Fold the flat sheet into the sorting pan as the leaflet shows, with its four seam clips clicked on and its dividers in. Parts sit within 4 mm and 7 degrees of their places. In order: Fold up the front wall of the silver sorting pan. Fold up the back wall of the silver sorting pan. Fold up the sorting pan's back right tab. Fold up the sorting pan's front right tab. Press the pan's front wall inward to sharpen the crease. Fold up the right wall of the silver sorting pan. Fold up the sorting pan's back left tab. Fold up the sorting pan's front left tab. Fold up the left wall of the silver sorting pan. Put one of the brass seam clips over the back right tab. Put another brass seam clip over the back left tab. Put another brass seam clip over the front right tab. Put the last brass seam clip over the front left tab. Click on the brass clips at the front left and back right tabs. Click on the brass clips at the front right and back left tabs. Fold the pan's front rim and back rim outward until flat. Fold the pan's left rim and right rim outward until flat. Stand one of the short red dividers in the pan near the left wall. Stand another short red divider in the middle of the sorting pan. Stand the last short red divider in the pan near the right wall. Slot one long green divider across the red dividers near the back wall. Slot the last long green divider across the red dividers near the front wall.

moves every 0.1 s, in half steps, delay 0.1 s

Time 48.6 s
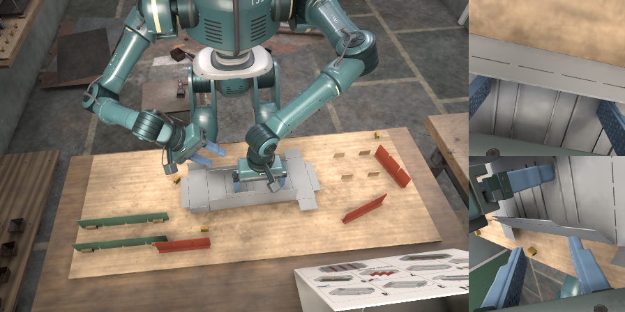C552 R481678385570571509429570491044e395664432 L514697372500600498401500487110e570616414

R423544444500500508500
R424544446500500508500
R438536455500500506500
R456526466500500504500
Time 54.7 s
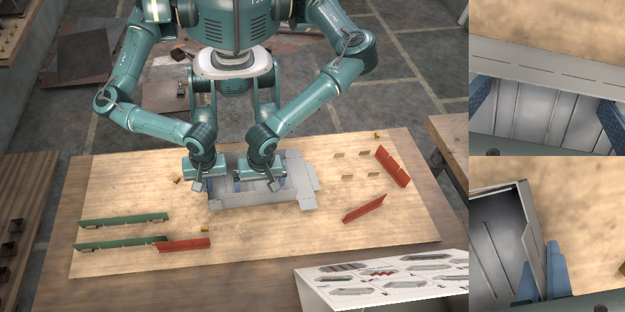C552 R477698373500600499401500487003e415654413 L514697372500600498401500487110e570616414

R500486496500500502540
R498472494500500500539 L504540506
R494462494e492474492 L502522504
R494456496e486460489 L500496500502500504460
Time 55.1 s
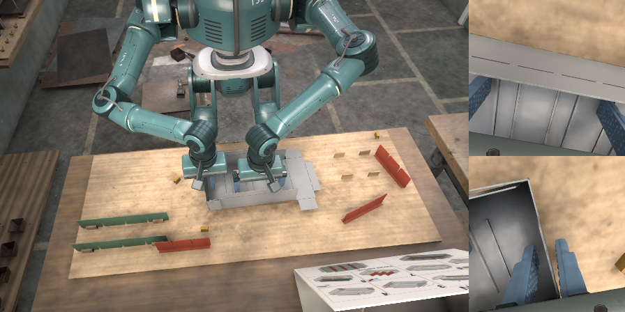C552 R477694373499600500401499487028e414650411 L514697372500600499401500487110e570616414

R492444498500500498500e483446487 L508466496500500508460
R494432500500500498540e483436487 L519436489497500512460
R518428503500500498540e505432480 L531424485497500518460
R548436506500502500540e531438475 L543428480497500522460
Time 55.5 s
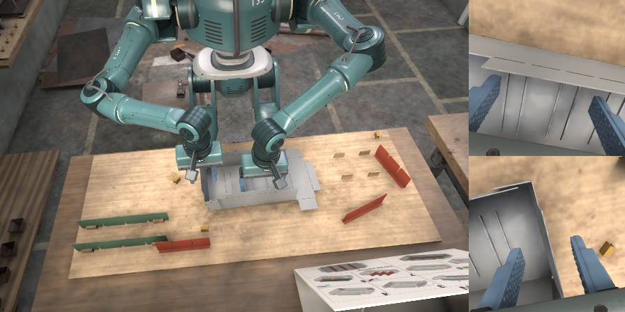C552 R476680373501600500401501487058e412637408 L517687370494600498401494487083e578610417

R578454510500500500540e557446473 L553438476497500528465
R596474512500500500539e579462474 L557450475496500532500
R604490513e587480480 L557472475496500532500
R605500515e595496486 L553490474496500532500
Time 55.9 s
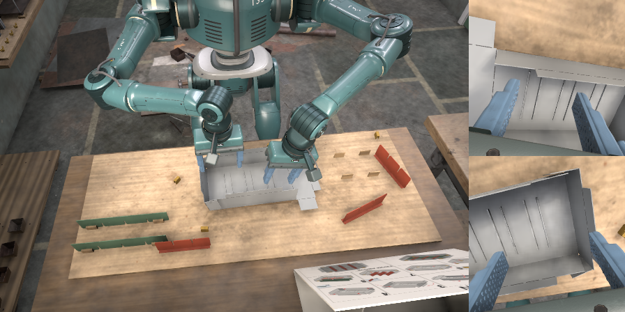C552 R491671374501600500401501487089e423629403 L527675366476597496404475488051e591610422

R603512515e592504494 L545506480497500526500
R602526513 L537514484497500520500
R590538510 L533518486497500516500
R574546509 L533520488497500514500
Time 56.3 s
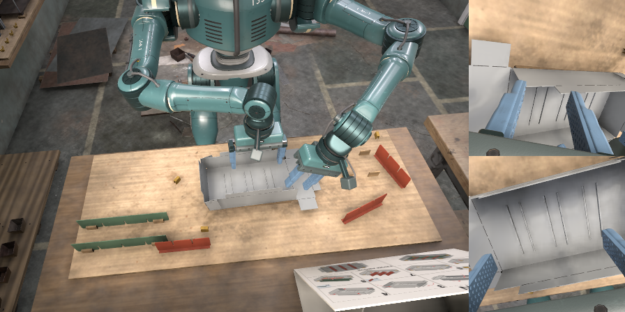C552 R514674377500600500401500487110e444629402 L537675361456590494411456489043e600616428

R542554506 L529526487497500512500
R514558503 L527532487500500510500
R502560498 L527536489500500510500
R500558498 L527534489498500508500
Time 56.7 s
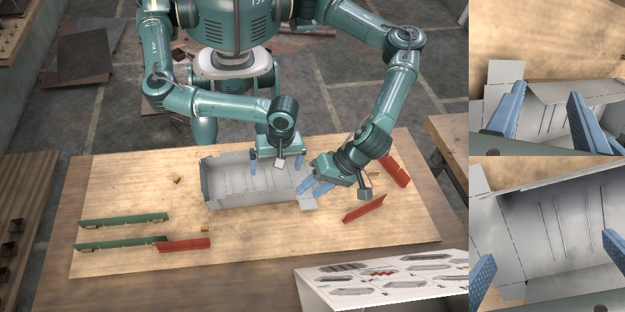C552 R524686379500600500401500488110e454635404 L544681358447585493416447490043e604625430

R500548500 L522528491498500506500
R500538500 L516524493500500504500
R500530502 L514520495500500504500
R500524502 L512518497
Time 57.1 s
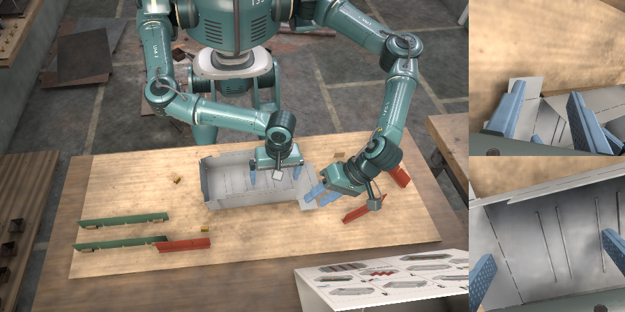C552 R524695379501600500401501488110e454638404 L549686356444582492418443490043e604628431

R498520500 L508512496
R496524502
R494532502
R494538504
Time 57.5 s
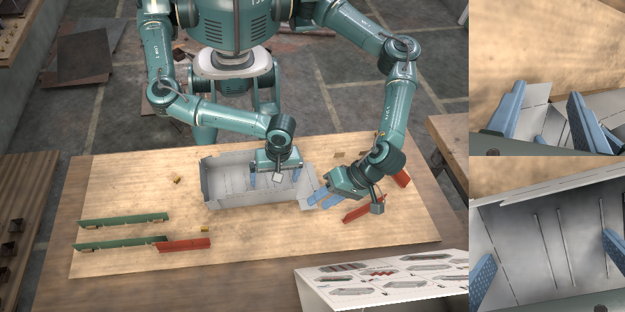C552 R524698379499600499401499487109e455639405 L550689356443582492419442491043e603630430

R494540504
L500502498
hold
hold
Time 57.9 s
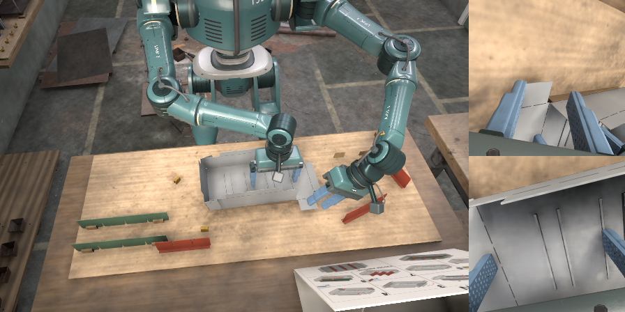C552 R524698379499600499401499487109e455639405 L550689356443582492419442491043e603630430

hold
hold
L500504494
hold
L500504496
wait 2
L500522500
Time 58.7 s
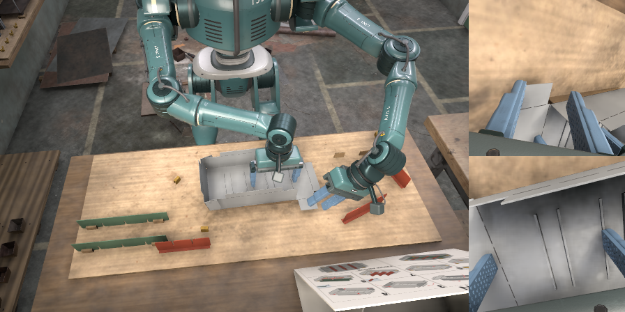C552 R524698379499600499401499487109e455639405 L550689356443582492419442491043e603630430

L500540504502498500500
L494540504
L488530501
L484510497
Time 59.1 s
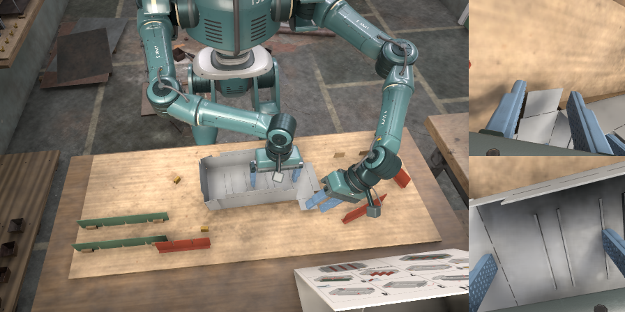C552 R524698379499600499401499487109e455639405 L549695357443582492419442490043e602633430

L486490495500500500482
L496476500e506478500
L502468508
L495468518500500502500
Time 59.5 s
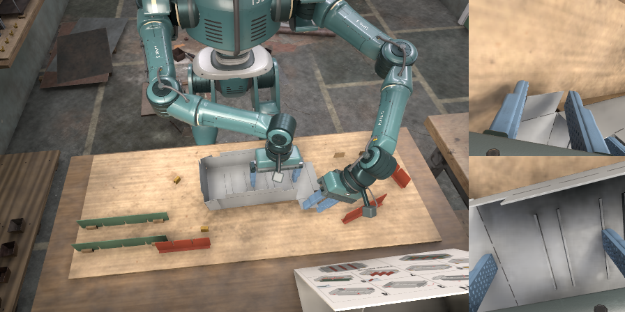C552 R524698379499600499401499487109e455639405 L549694357443582492419443489035e603631430

L491476528
R494540502502500498500 L490484536
L488492539
L486496539
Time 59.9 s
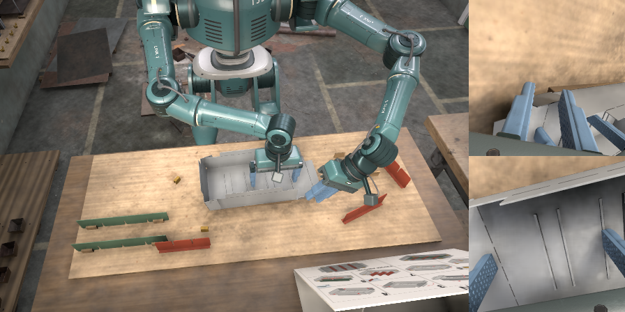C552 R524698379500600499401500487109e455639405 L548689363443582491419443490026e609628436

R494540502 L486500539
L488510533
L491522526
L493534516
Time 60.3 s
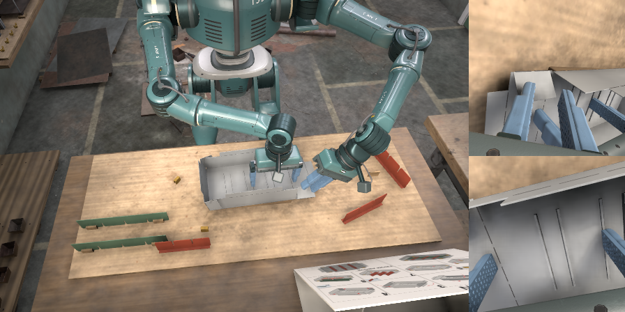C552 R524698379499600499401499487109e455639405 L546690370443582490419442490026e612628439

L496536508
L498526504
hold
L498508500
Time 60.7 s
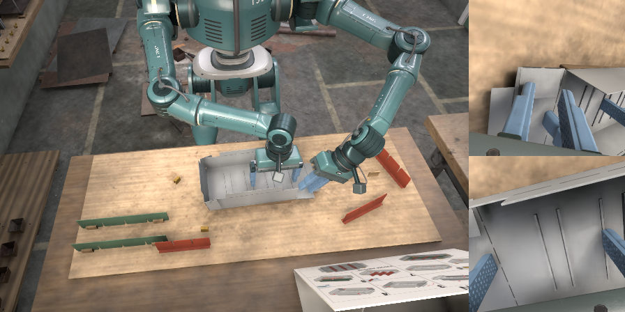C552 R524698379498600499401498487109e455639405 L546694371443582491419442490025e612630439

L498504500
L504484496
L510460494502500500519
L524446497
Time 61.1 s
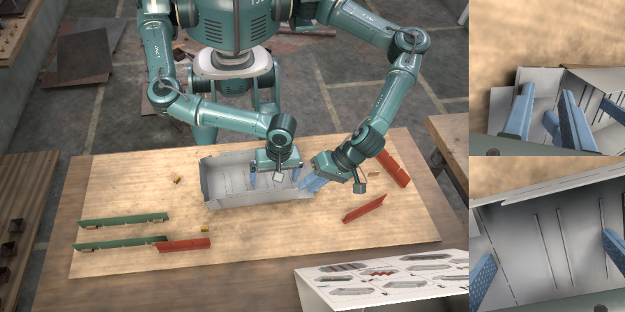C552 R524698379499600499401499487109e455639405 L546691371443582491419442490025e613628440

L536448510e521472523
L546458534e538474550
L549472560e545484566
L532486582e546490578
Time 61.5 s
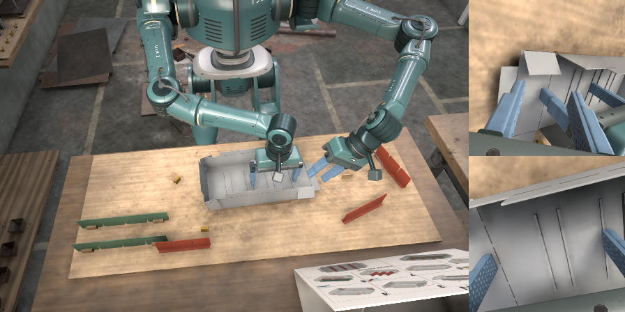C552 R524698379499600499401499487109e455639405 L553681375443582491419442490044e618623445

L510492591e540492580
L494502594e532498576
L482510591e523500563
L464526576
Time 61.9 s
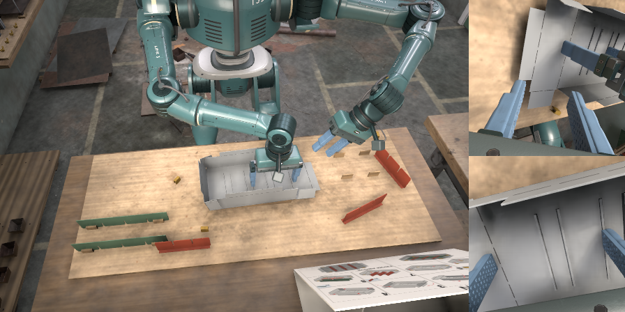C552 R524698379499600499401499487109e455639405 L557679395443582491419442490044e627622463

L449536558
L450538536502500502500
L459532516
L478520505
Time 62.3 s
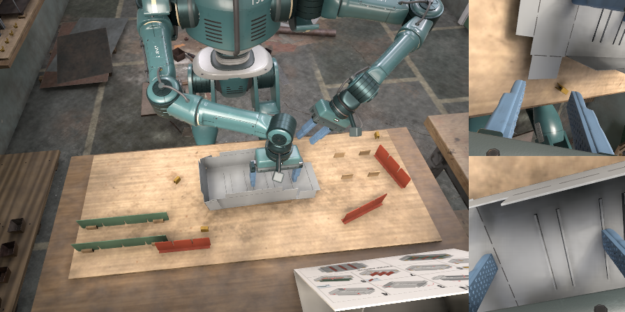C552 R524698379499600499401499487109e455639405 L546686409443582491419442489044e628624466

hold
hold
L500502496
hold
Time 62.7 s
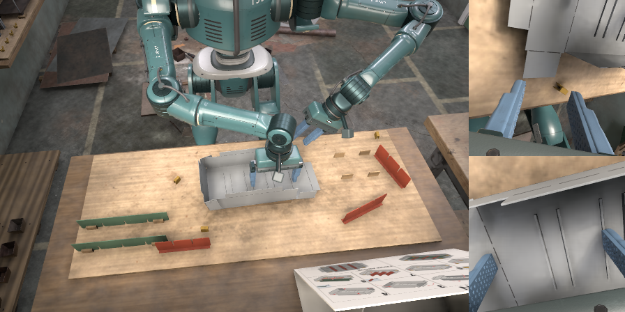C552 R524698379499600499401499487109e455639405 L545688410443581491419442489044e627624466

hold
hold
hold
hold
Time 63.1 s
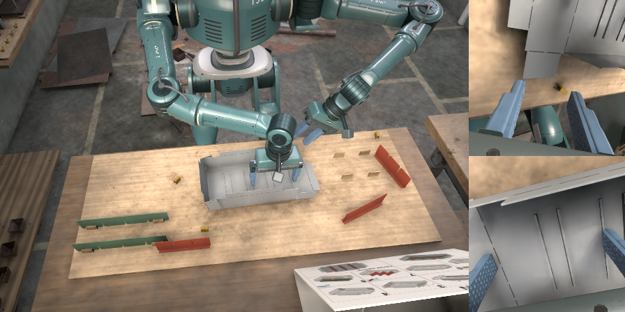C552 R524698379499600499401499487109e455639405 L544688409443581491419442489044e627624465

hold
L498520498
L494538498
L492544496
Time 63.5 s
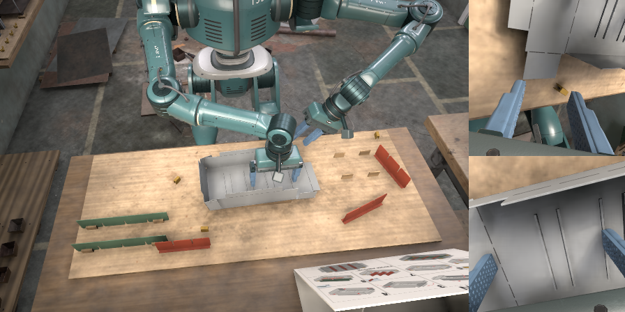C552 R524698379499600499401499487109e455639405 L544689410443581491419442489044e627625465

L490540496
L482526495
L478506495500500498481
L486486495
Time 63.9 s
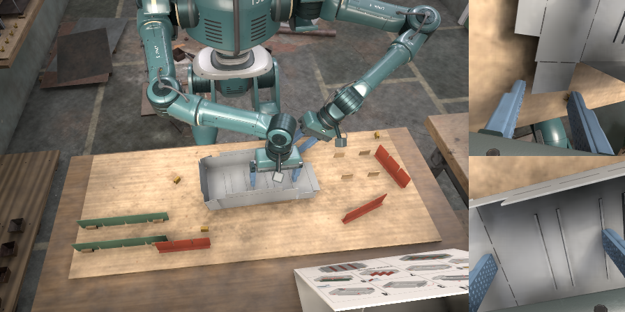C552 R524698379499600499401499487109e455639405 L541697409443582491419442489044e625628460

L496474496e502484500
L497468488
L501470478
L505476468
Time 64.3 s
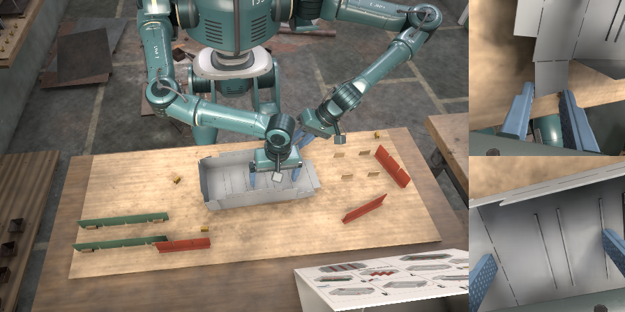C552 R524698379500600499401500486109e454640405 L541693409444583492418444489027e626625460

L504480460
L502486454
L500492452
L500496452
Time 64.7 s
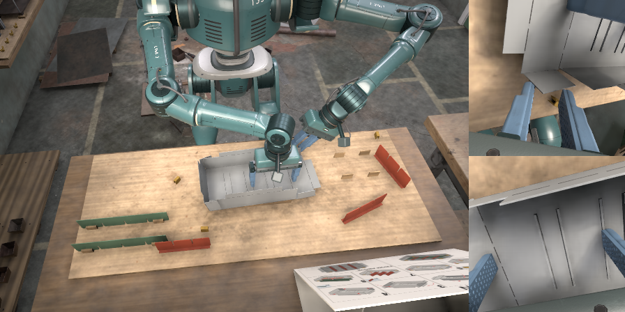C552 R524698379500600499401500486109e454640405 L542690404444582493418443489026e625625458

L500498452
L500508458
L499520470
L501530480
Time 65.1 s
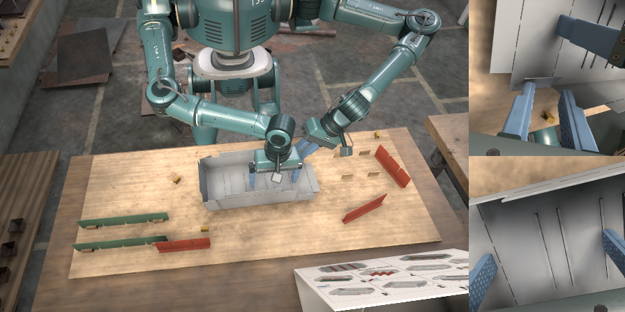C552 R524698378499600498401499488109e455639405 L542691396443582493419443489026e622626452

L501532488
L500522494
L502506496
L506482500
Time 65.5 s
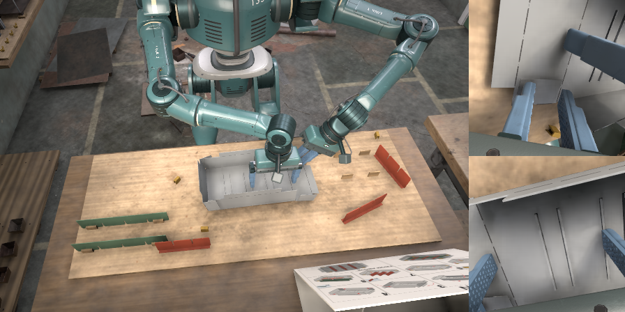C552 R524698378498600498401498488109e455639405 L542695394443582491419443489025e621628452

R498536508 L512458503500500500519e511480519
R502516506 L530452499500500502500e517476529
R500494504 L548460492500500504500
R482478501 L561480471500500508500
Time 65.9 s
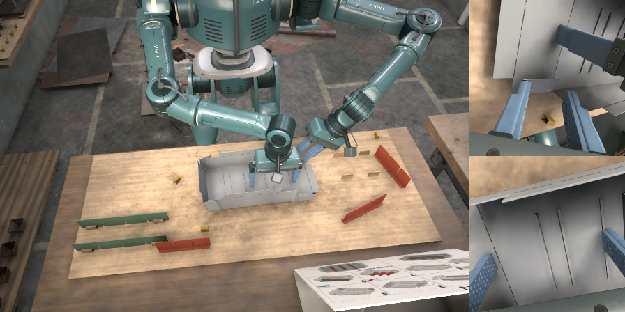C552 R524698378499600499401499487110e455639405 L545688395443582491419442489039e623624455

R458468496 L560498453499500512500
R434482493 L526516453500500510500
R422496492 L494526462498500506500
R420504492502498500500 L485520479
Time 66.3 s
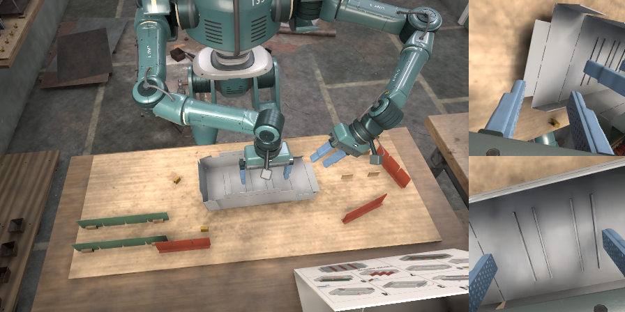C552 R513693378501600500401501487110e440637403 L555687386437577491424436490044e623627455

R428508495
R458516498
R486522499
R498524498
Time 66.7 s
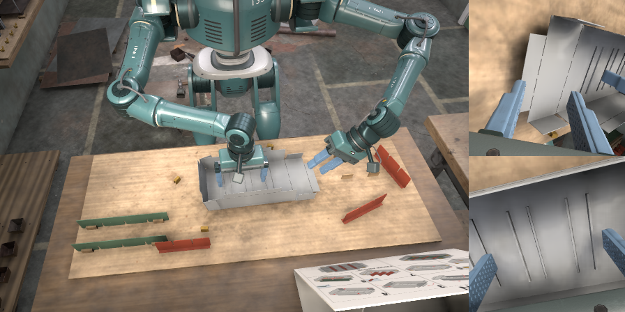C552 R501695377501600500401501486110e431638404 L554688384436577490424436490044e622628454

R498522498
R498520502
R498522504
R496530504
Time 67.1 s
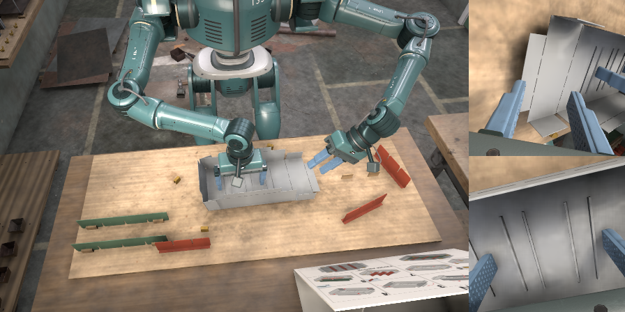C552 R501698377501600500401501486110e431640404 L554688384436577490424436490044e622627454

R494536506e498524506
R494538506
hold
hold
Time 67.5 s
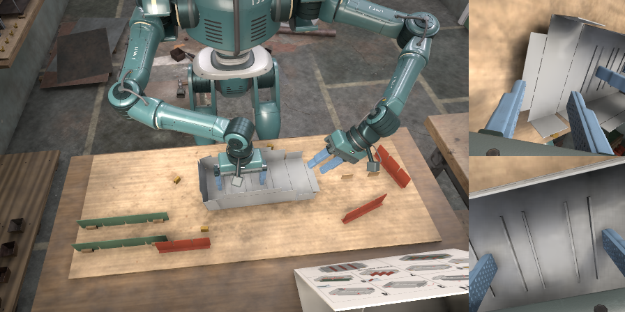C552 R501698377501600499401501486110e431641404 L554688384436577490424436490044e622628454

hold
hold
hold
hold
